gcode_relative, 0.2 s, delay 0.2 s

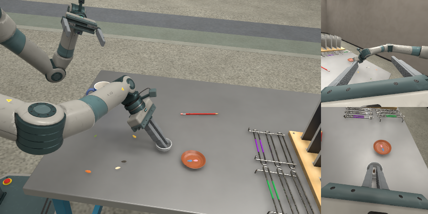R 790 -82 25, 58 -19 -79, -31 -95 0, 13. L 471 208 303, 37 -93 -9, -84 -37 38, 128. Camera 736 -791 703, 4 81 -58, 100 -1 6

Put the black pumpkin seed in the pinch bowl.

T1 G91 G1 X-8.8 Y-1.4 Z20.1 A0.0 B-1.1 C1.0 S13.0
